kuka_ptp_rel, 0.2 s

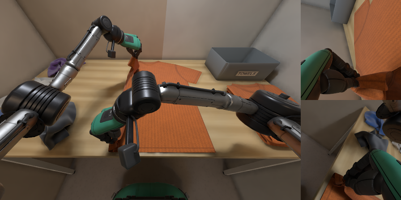R joints 83 23 -74 125 73 -69 9, 310 118 81, 0 2 -100, 1 100 2, 0, tips 13 44 124, 22 51 126, 3 50 127, -13 47 121, -28 49 109. L joints 85 15 -39 55 67 -65 -73, 765 84 147, 58 3 -82, -13 99 -6, 0, tips 16 -42 126, 26 -51 126, 5 -50 128, -12 -47 122, -28 -49 109. Torso joints 163. Base. Head 0 34. Camera 187 0 402, 67 0 -74, 0 -100 0

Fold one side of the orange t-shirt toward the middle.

R: PTP_REL {A1 -1.18, A2 3.08, A3 0.07, A4 1.94, A5 0.07, A6 0.59, A7 -1.28}
L: PTP_REL {A1 -0.67, A2 -3.22, A3 -1.14, A4 -1.68, A5 -1.43, A6 2.31, A7 0.39}
